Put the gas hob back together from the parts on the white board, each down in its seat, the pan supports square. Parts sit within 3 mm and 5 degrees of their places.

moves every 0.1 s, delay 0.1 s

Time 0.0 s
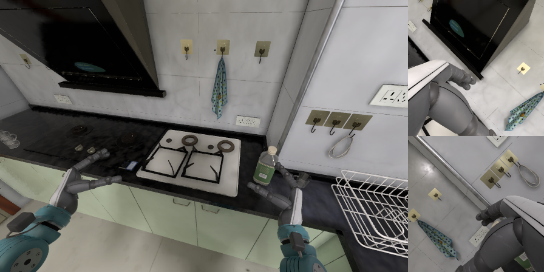C538 R548591321446494584584490553096t515488623i521606624m504606625e573615201 L434581321574502567566509426096t515512623i521394624m504394625e407595200 E512538

hold
E491504
E472513
E454521
E452522
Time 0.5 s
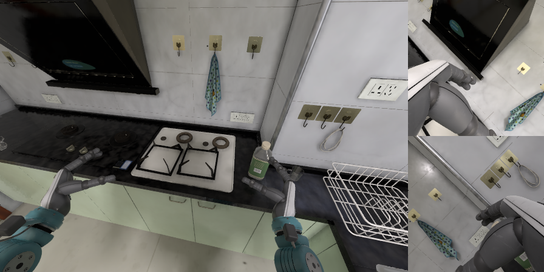C540 R538590325439494579579490561096t515488623i521606624m504606625e575614208 L425580314568502574573509433096t515512623i521394624m504394625e411594192 E506540

hold
hold
hold
hold
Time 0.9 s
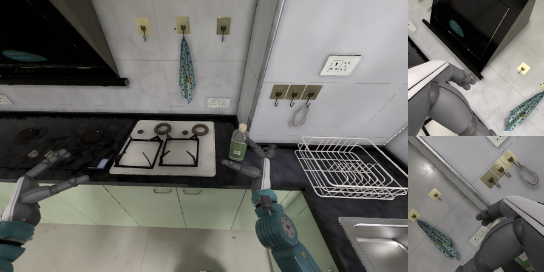C543 R528589329430494571572490569096t515488623i521606624m504606625e577613217 L416579306559502581580509441096t515512623i521394624m504394625e415593182 E500543

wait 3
R500501500 L500501500
R500505500e500505500 L500505500e501505500
R500512500e500511500 L500512500e502511500
R500519501e500517500 L500519501e501516500
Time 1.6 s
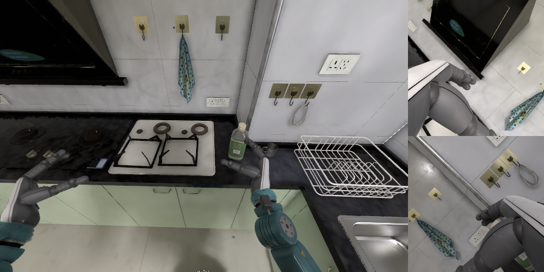C543 R527589329430494571571490569096t515488623i521606624m504606625e576612217 L416579305559502581580509441096t515512623i521394624m504394625e415592182 E500543

R500524501e497520498 L500524501e500516500
R500527500e494521496 L500527500e498515499
R500524500e496521497 L500524500e499516499
R500523500499500500500e498520499 L499522501e499516500
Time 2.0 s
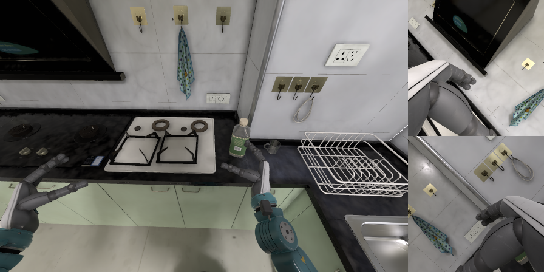C543 R527591326430494571571490569096t515488623i521606624m504606625e575613212 L416581303559502581580509441096t515512623i521394624m504394625e415590179 E500543

R500520500e500519500 L499520501e499515501
R500519500e500519500 L500521501499500500500e499515501
R500521500e499519499 L500524502498500500500e499516502
R500521500e498519499 L500525503e499517503
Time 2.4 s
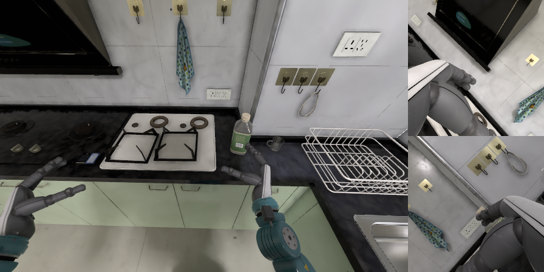C543 R527591323430495571571491569096t515488623i521606624m504606625e575612209 L416582300559503581580508441096t515512623i521394624m504394625e415588176 E500543

R500519500e499519499 L500525503498500500500e500518503
R500519500e499519500 L500525503498500500500e500518503
R500519500e499519499 L500525504498500500500e500518503
R500516500501500500500e501519501 L500522503498500500500e501518503
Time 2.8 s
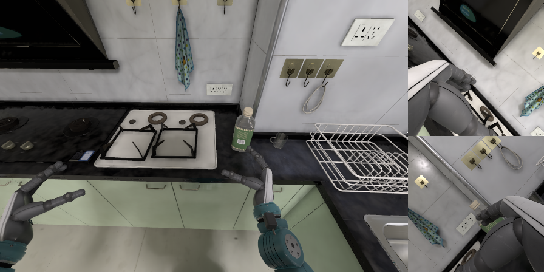C543 R528591319430495571571491569096t515488623i521606624m504606625e574611205 L416583298559505581580507441096t515512623i521394624m504394625e415587174 E500543

R500510499e504517503 L500515502e502515502
Le501508501
hold
hold
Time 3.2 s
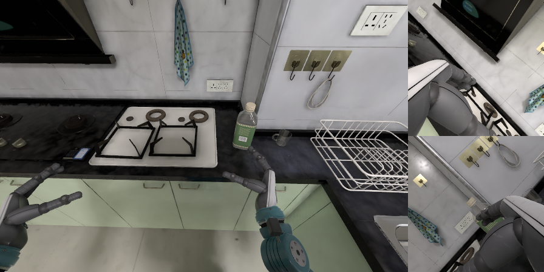C543 R528588317430494571571490569096t515488623i521606624m504606625e576611204 L416582297559506581580506441096t515512623i521394624m504394625e415586172 E500543

hold
hold
L500501500
Li499500500m500508500
Li497500500m500530494
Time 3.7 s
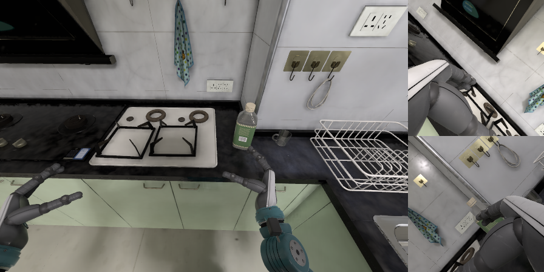C543 R528588317430494571571490569096t515488623i521606624m504606625e575611204 L416582297559506581580506441096t515512623i521394624m504395625e415586172 E500543

Li495500500m501553474
Li495500500m502553453
Lm502532456
Lm501511473
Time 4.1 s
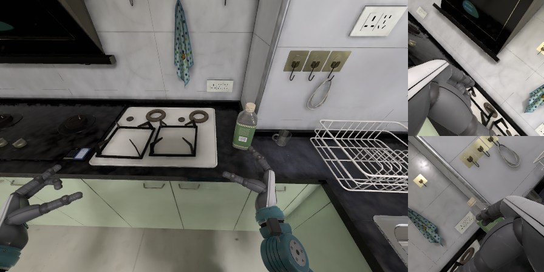C543 R528588317430494571571490569096t515488623i521606624m504606625e575611204 L416582297559506581580506441072t515512623i516395624m506455584e415586172 E500543

hold
Lm500501497
hold
hold
Rm500499500
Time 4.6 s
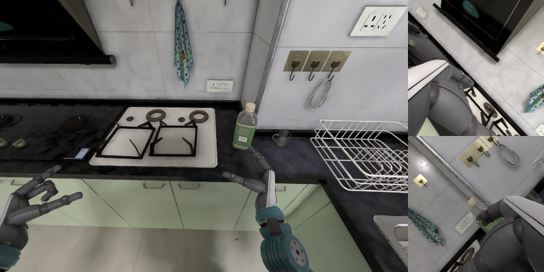C543 R528588317430494571571490569096t515488623i521606624m504606625e575611204 L416582297559506581580506441072t515512623i515395624m506457574e415586172 E500543

Ri498500500m500485500
Ri496500500m500453485
Ri495500500m501444465
Ri496500500m502456453
Rm502480462
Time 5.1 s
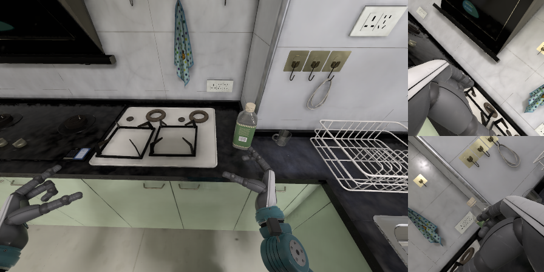C543 R528588317430494571571490569077t515488623i517605624m505555603e575611204 L416582297559506581580506441072t515512623i515395624m506457574e415586172 E500543

hold
hold
hold
hold
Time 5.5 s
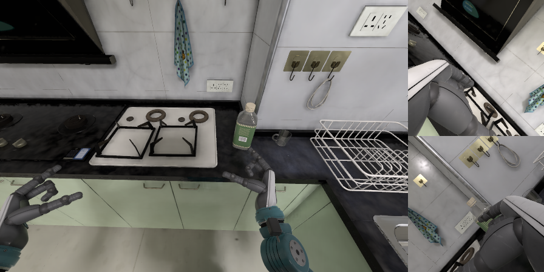C543 R528588317430494571571490569071t515488623i516605624m506543575e575611204 L416582297559506581580506441072t515512623i515395624m506457574e415586172 E500543

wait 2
L500501501500501502500
L500502504501501506500
L501503509502501511500
L501504513503501517500
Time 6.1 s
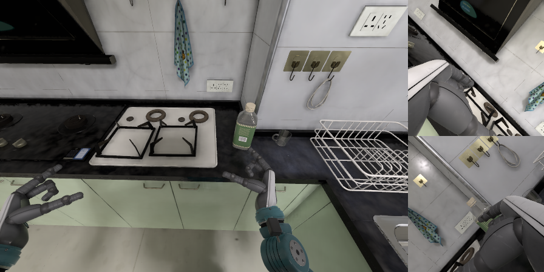C543 R528588317430494571571490569071t515488623i516605624m506543574e575611204 L416583298559509580579512440072t515512623i515395624m506457574e413587174 E500543

L501505517504502523500
L501506521506503530500
L501507525507503536500
L501506529509503542500
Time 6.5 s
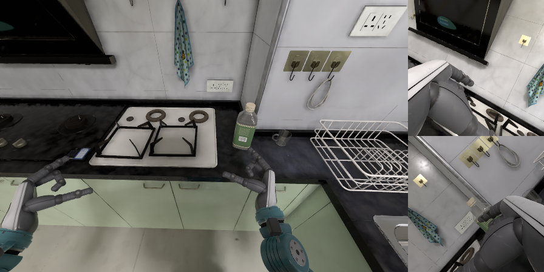C543 R528588317430494571571490569071t515488623i516605624m506543574e575611204 L416586305556523579570539439072t515512623i515395624m506457574e408589180 E500543

L501505534511503548500
L501504538513503552500
L503504540513503550500
L508504539509504542500
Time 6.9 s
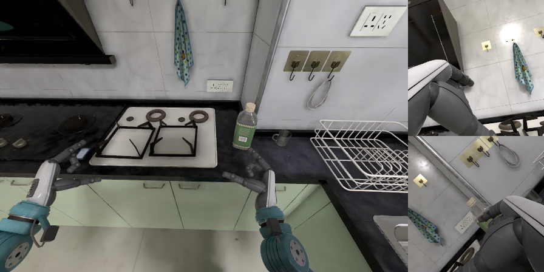C543 R528588317430494571571490569071t515488623i516605624m506543574e575611204 L416589321532544584515585449072t515512623i515395624m506457574e394592201 E500543

L516504537503504529500
L523505535497503515500
L528505532492502505500
L533504530489501498500
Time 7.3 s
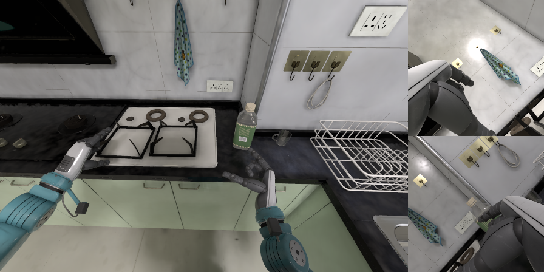C543 R528588317430494571572490569071t515488623i516605624m506543574e575611204 L422591336519551584481586453072t515512623i515395624m506457574e389593215 E500543

L535502527488500495500e503503542
L536498525488499494500e502499543
L533495523489498494500e503496543
L530492522490496495500e504494543
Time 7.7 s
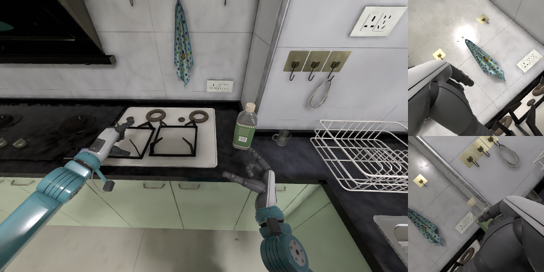C543 R528588317430494571572490569071t515488623i516605624m506543574e575611204 L438592349521564574485577438072t515512623i515395624m506457574e390594238 E500543

L526489520492494496500e504490542
L523487518494493497500e504487540
L522488517495492496500e506485538
L523491516495492494500e508484537
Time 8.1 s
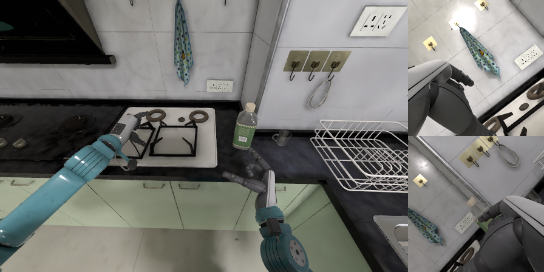C543 R528588317430494571572490569071t515488623i516605624m506543574e575611204 L448588358518571568495570429072t515512623i515395624m506457574e392589255 E500543

L523493515496492492500e509484535
L522494513498492492500e509484533
L520493512500492492500e509483530
L517491511501492493500e509482527
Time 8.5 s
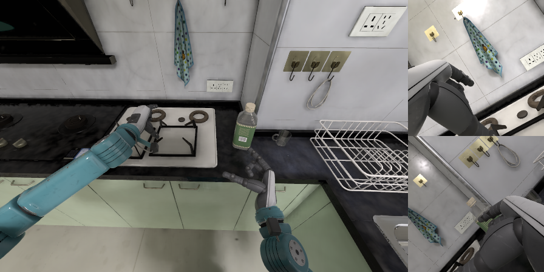C543 R528588317430494571572491569071t515488623i516605624m506543574e575611204 L458585364518572568511567426072t515512623i515395624m506457574e396582270 E500543

L513490510502492494500e509481523
L509490508503493495500e507482520
L507489507504494496500e506484516
L505490506505495497500e505486514
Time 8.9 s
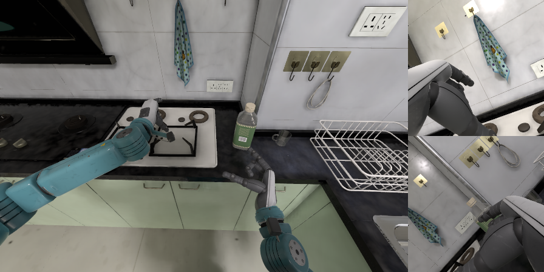C543 R528588317430494571571490569071t515488623i516605624m506543574e575611204 L463580368516567572525568431072t515512623i515395624m506457574e400574279 E500543

L503490505505495498500e504487511
L502492504503496498500e504490508
L501494503502498498500e502493505
L500497501e501496503
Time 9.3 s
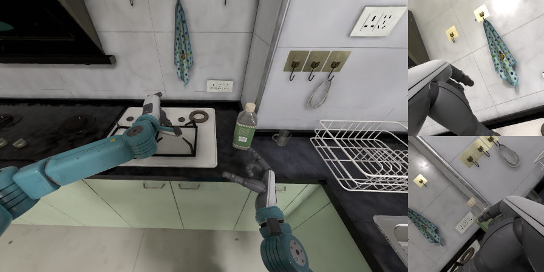C543 R528589317430494571571490569071t515488623i516605624m506543574e575611204 L464576371513562577532571437072t515512623i515395624m506457574e401570282 E500543

hold
hold
L500500500
hold
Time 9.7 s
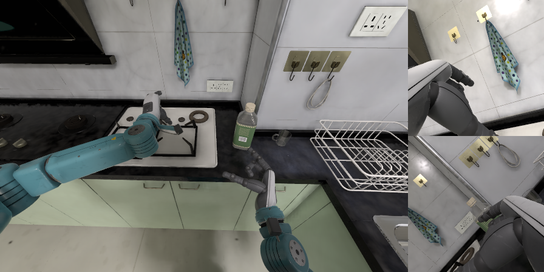C543 R528589317430494571571490569071t515488623i516605624m506543574e575611204 L464576371513562577532571438072t515512623i515395624m506457574e401569283 E500543

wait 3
R499500501
R496502504501499496500
R491503508501497491500
R487504512502496487500
R484505515503496484500
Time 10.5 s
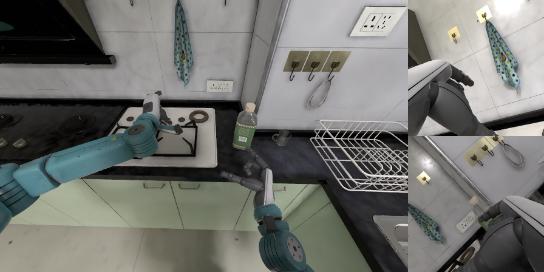C543 R525589320428499569568483571071t515488623i516605624m506543574e578612210 L464576371513562577532571438072t515512623i515395624m506457574e401569283 E500543

R483506516503495483500
R484506516502495482500
R485506516503495482500e519497536
R486506516503496482500e516496535
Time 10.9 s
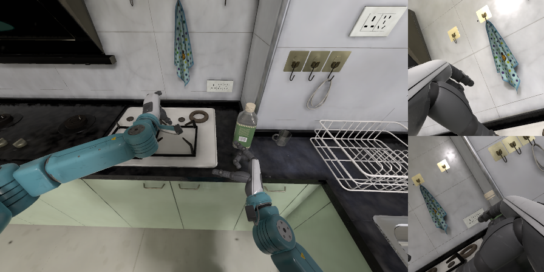C543 R518593326425515565557464574071t515488623i516605624m506543574e585612225 L464576371513562577532571438072t515512623i515395624m506457574e401569283 E500543

R487506515504496482500e514495533
R488505515504496483500
R490504516504496483500
R491504516504496483500
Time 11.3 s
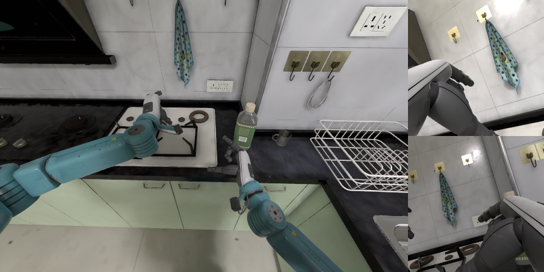C543 R512596333428530562541446574071t515488623i516605624m506543574e589610239 L464576371513562577532571438072t515512623i515395624m506457574e401569283 E500543

R493504515505496482500
R494503515505496482500
R495503516505496483500
R496503516505497483500e510484529
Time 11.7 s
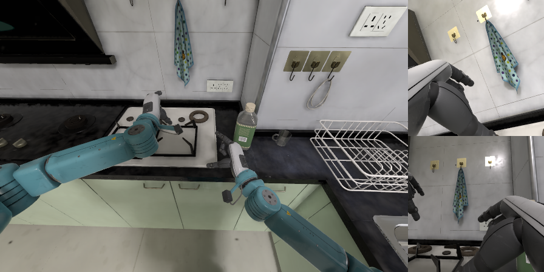C543 R509598340434544561520433571071t515488623i516605624m506543574e593605251 L464576371513562577532571438072t515512623i515395624m506457574e401569283 E500543

R497502516505497483500
R498501516505497483500
R499501516506497483500
R500500517506497483500
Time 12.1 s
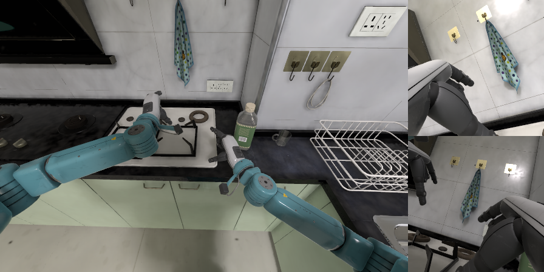C543 R508599347444555562499424565071t515488623i516605624m506543574e596598262 L464576371513562577532571438072t515512623i515395624m506457574e401570283 E500543

R502500517506497482500
R503499517506497482500
R504498518506498483500
R505497518506498483500
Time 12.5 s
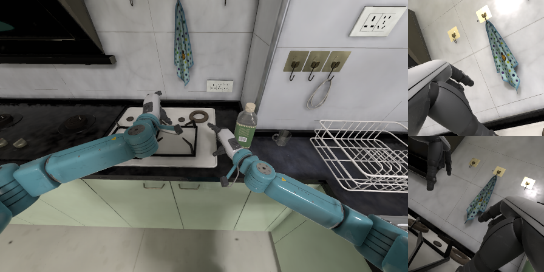C543 R510599354457562566476422557071t515488623i516605624m506543574e598590271 L464576371513562577532571438072t515512623i515395624m506457574e401570283 E500543

R506496518506498483500
R507495518506498483500e505475520
R508494519507498483500e505474518
R509493519507498484500
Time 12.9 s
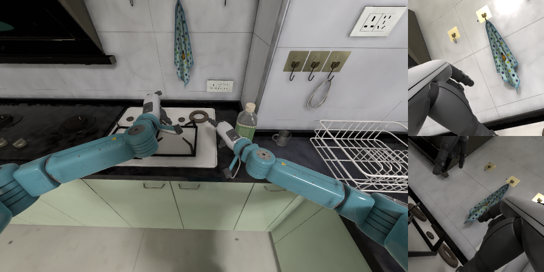C543 R513598363471564571455425549071t515488623i516605624m506543574e600580279 L464576371513562577532571438072t515512623i515395624m506457574e401569283 E500543

R509493517506498485500
R509494515505499486500
R507495512504499489500
R504497509503499492500
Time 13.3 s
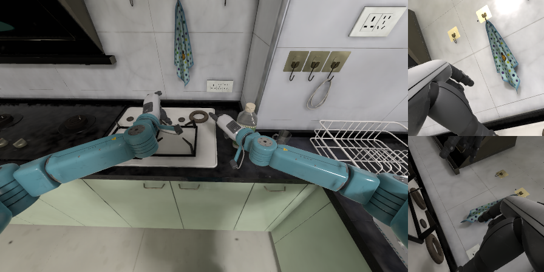C543 R517595370483562576438433541071t515488623i516605624m506543574e601572284 L464576371513562577532571438072t515512623i515395624m506457574e401570283 E500543

R502498505
hold
hold
hold
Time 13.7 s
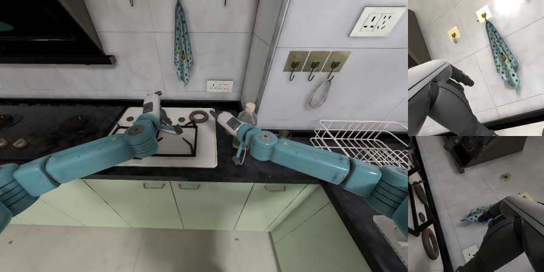C543 R518594372486562578435435539071t515488623i516605624m506543574e601571285 L464576371513562577532571438072t515512623i515395624m506457574e401570283 E500543

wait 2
B503504500
B508512499
B514521499
R498501501 B520529499
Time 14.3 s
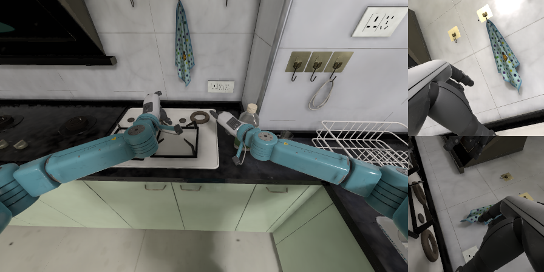C543 R518594372486561578435435539071t515488623i516605624m506543574e600571285 L464576371513562577532571438072t515512623i515395624m506457574e401570283 E500543

B525537498
B529543498
B532548498
B534551497
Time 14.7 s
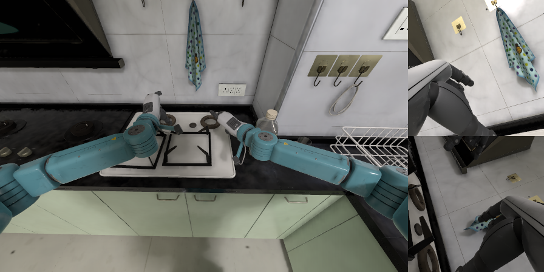C543 R518594372486562578435435539071t515488623i516605624m506543574e601571285 L464576371513562577532571438072t515512623i515395624m506457574e401570283 E500543

B536553497
B536553497
B535552497
B533550498
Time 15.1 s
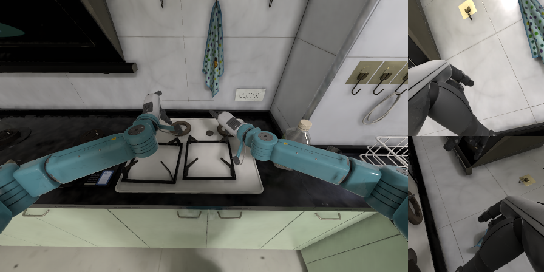C543 R518594372486562577435435539071t515488623i516605624m506543574e604571283 L464576371513562577532571437072t515512623i515395624m506457574e404569280 E500543

B531546498
B527541498
B523534498
B518526499
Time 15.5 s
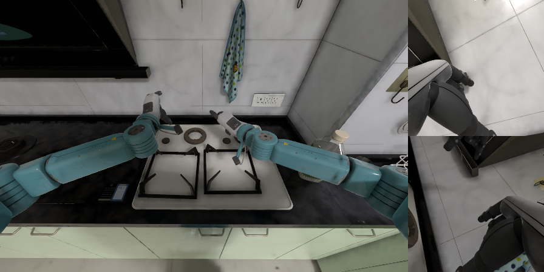C543 R518594372486562577435435539071t515488623i516605624m506543574e601571284 L464576371514562577532571437072t515512623i515395624m506457574e401569282 E500543

B512518499
B506509499
hold
hold
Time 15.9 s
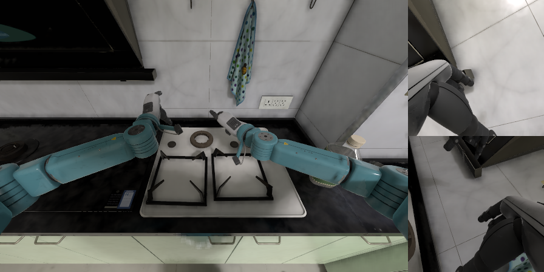C543 R518594372486562577435435539071t515488623i516605624m506543574e601571285 L464576371514562577532571437072t515512623i515395624m506457574e401570283 E500543

hold
hold
hold
hold
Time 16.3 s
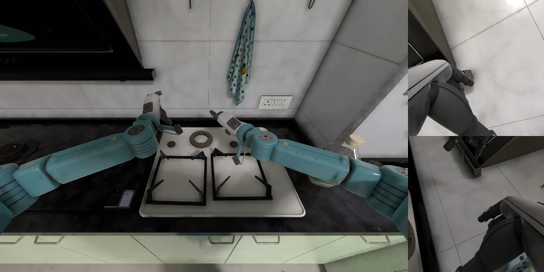C543 R518594372486562577435435539071t515488623i516605624m506543574e601571285 L464576371513562577532571438072t515512623i515395624m506457574e401570283 E500543

hold
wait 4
Re498511495
Re495521491
Re493525489
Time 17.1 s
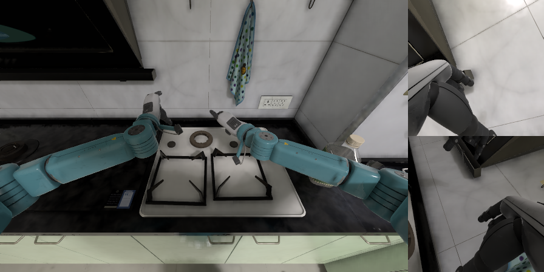C543 R518594372486562577435435539071t515488623i516605624m506543574e601573284 L464576371513562577532571438072t515512623i515395624m506457574e401570283 E500543

Re491524489
Re489524488
Re488523488
Re487522489
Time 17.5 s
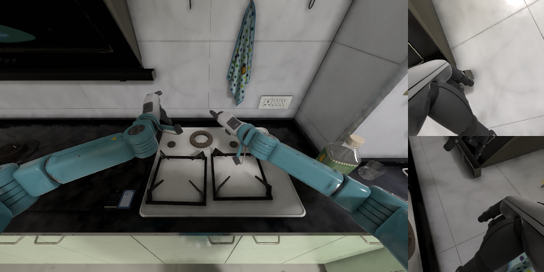C543 R518594372485562577435435539071t515488623i516605624m506543574e596585278 L464576371513562577532571438072t515512623i515395624m506457574e401570283 E500543

Re485521489
Re484520489
R501500500t500503501i500492502e485517491 L500501500499500500500t500497501i500509502
R503502501497500499500t500508501i500486501e494506498 L500505500496500501500t500491502i500514502
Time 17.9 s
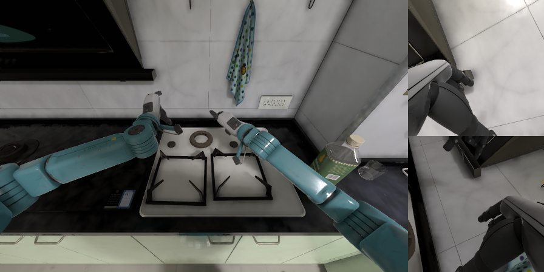C543 R518594372485562577435435539070t515488623i516604624m506543574e590593274 L464576371513562577532571437071t515512623i515396624m506457574e401570283 E500543

R505503501492500498500t500511501i500484498 L500508501493500501500t500489501i500516497
R508504501489500498500t500512501i500488494 L500512501489500502500t500488500i500512493
R509505501486500498500t500510498i500489486 L499515501486500503500t500491498i500511486
R510506502485500497500t500511492i500491485 L499517502485500503500t500491493i500508487
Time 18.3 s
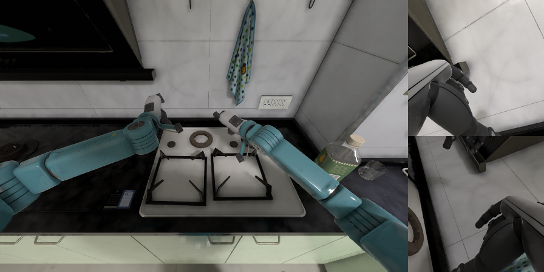C543 R521596372487573567433444549047t515502624i516584619m506543574e593588277 L464581371512574567530561427047t515498624i515416618m506457574e402568284 E500543

R511506502484500497500t500512485i500497493 L499517502485500503500t500488486i500504492
R511507502484500497500t501510487 L499518502484500503500t501489487i500500499
R511507502484500497500t500509500i501492497m500500498 L499518502484500503500t500489499i501508497m500500499e507491508
R510507502485500497500t499499501i500498496m500501500 L499517502484499503500t499502501i500502497m500499500
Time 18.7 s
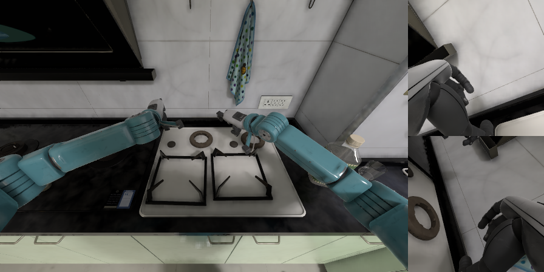C543 R525599372491586551431458559033t516514611i516581612m506543574e595581281 L463589371509586550529546416033t516486612i515420611m506457574e404566286 E500543

R510506502485499497500t500501497i500499499 L499518501484499503500t499499497i500501500
R510506502484499497500t500511490i501494497m500500499 L500518502485500502500t500489490i501507496m500500499
R510507502484500497500t500501494i500501500m500499500 L499518502485500502500t500499493i500498499m500500501
R510507502484500498500t500498497i500502499 L499518502484500503500
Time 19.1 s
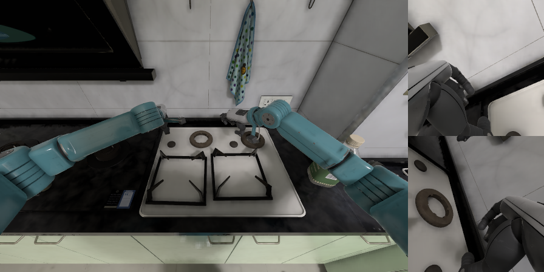C543 R530603372495595530429476566023t516520608i516574608m506544573e595574286 L463597371505595529528527408023t516479608i517427608m506456573e407564289 E500543

R511508502485500498500m500500501 L500518502485500503500m500500501
R510510503485500497500 L500521502485500503500t500503500
R509514502486500497500 L499524502487500503500
R506521501490500498500 L499527502491500502500e512502504
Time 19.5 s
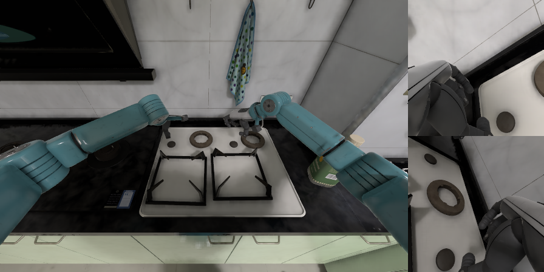C543 R535608372499600505428496570030t516516607i516578608m506543574e588568292 L462607371500600505527504404030t516484607i516422607m506456575e416563293 E500543

R504526501495500499500 L500529501495500501500
R502524500 L500524500
R500518500 L500518499
R500509500 L500509500
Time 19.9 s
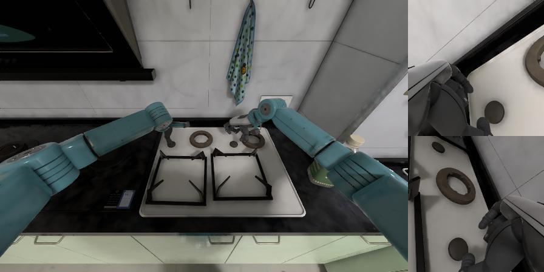C543 R536617372500600500428500570030t516516607i516578608m506544574e586570292 L462617371500600500527500404031t516484607i516422607m506456575e418565293 E500543

L500503500
hold
hold
R500509500499501500500 L500508501
